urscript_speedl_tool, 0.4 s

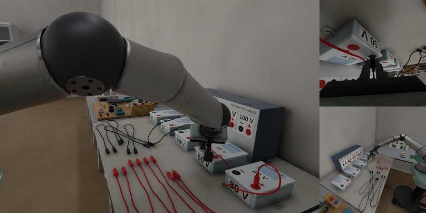R 168 299 640, 9 68 72, -99 0 12, 13. Base. Camera 375, 1 25 97, 100 -3 0

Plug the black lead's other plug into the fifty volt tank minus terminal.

speedl(in_tool([0.004, 0.000, 0.002, 0.00, 0.00, 0.00]), a=5)
rq_move(255)
set_base([0.000, 0.000, 0.000])
